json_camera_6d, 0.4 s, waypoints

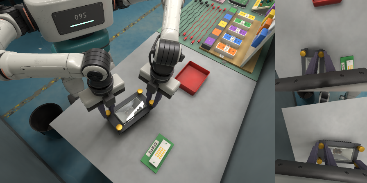R -113 78 580, -7 54 84, 79 -49 38, 20. L 58 40 619, -7 54 84, 78 56 -29, 21. Base. Camera 613, 7 -55 -84
{"right": {"position": [-0.113, 0.078, 0.580], "rotation": [-0.613, -0.684, 0.396, 0.787, -0.487, 0.378], "gripper": 0.020}, "left": {"position": [0.058, 0.040, 0.619], "rotation": [0.625, -0.627, 0.464, 0.777, 0.557, -0.294], "gripper": 0.021}, "base": [0.000, 0.000, 0.000]}

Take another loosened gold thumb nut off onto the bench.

{"right": {"position": [-0.113, 0.076, 0.578], "rotation": [-0.906, -0.383, 0.180, 0.418, -0.744, 0.522], "gripper": 0.000}, "left": {"position": [0.058, 0.038, 0.616], "rotation": [0.625, -0.627, 0.464, 0.777, 0.557, -0.293], "gripper": 0.000}, "base": [0.000, 0.000, 0.000]}
